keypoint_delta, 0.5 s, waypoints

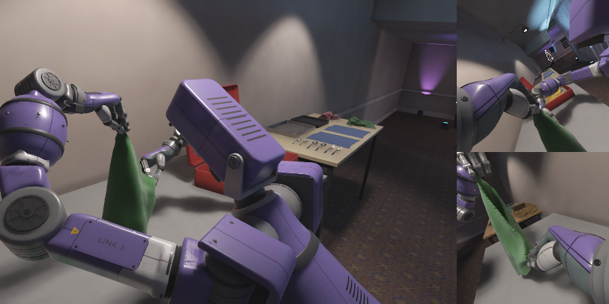R -202 425 931, 18 62 -76, -97 0 -23, 0, tips 15 42 124, 22 51 126, 4 46 123, -12 47 122. L -259 227 812, 28 85 44, -42 52 -74, 0, tips 19 -44 124, 22 -57 128, 5 -45 123, -13 -47 122. Base. Camera 604, 3 31 95, 100 -9 0

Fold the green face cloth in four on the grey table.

R532464542459511500458511509t508544471i495470483m501490494r500500500 L487504516496505491486508496t503456471i496536482m500507495 B500500500
